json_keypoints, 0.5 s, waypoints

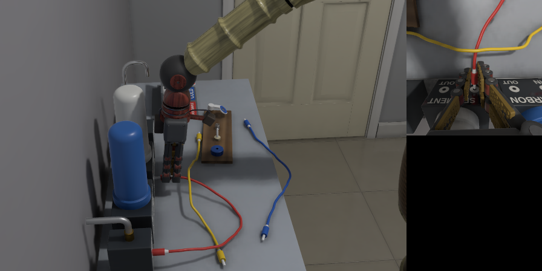R 740 -329 913, 9 -4 -100, 36 93 -1, 13. Camera 1125 622 1717, -37 -74 -56, -89 45 -1
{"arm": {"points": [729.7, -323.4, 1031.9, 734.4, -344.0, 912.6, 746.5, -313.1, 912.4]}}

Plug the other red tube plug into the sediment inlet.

{"arm": {"points": [745.4, -329.9, 1032.9, 754.7, -345.7, 913.8, 762.1, -326.8, 913.7]}}
